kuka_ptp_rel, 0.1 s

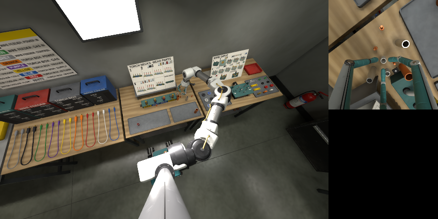R joints 95 52 -119 63 -76 68 73, 614 -413 53, 0 0 -100, -43 90 0, 36, tips 0 -24 200, 21 12 199, -21 12 199. Torso joints 399. Base. Camera 47 -28 1081, 38 -11 -92, -30 -95 0

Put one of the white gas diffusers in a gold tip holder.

PTP_REL {A1 -0.65, A2 -0.22, A3 0.04, A4 -0.37, A5 0.04, A6 -0.52, A7 -0.12}
GRIP(35.2)
